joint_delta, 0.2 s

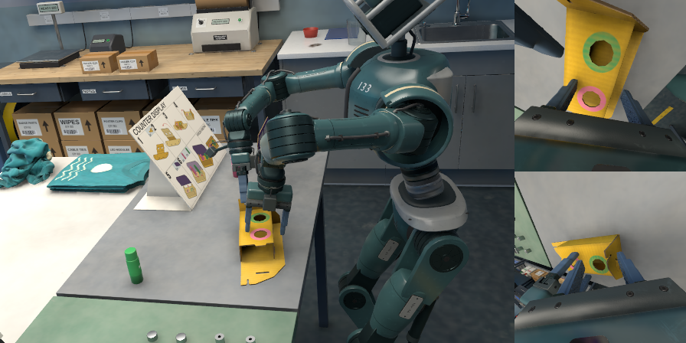R joints 80 22 -87 96 89 -67 69, 440 42 100, -2 42 -91, 4 -91 -42, 60. L joints 108 34 -127 124 75 -60 4, 388 133 56, 19 0 -98, -98 -4 -19, 80. Torso joints 426. Base. Camera 308 1268 781, 7 -89 -44, -100 -3 -9

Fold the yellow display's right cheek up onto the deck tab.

R500496497499497498504513 L519518511501550485475499 B500500500
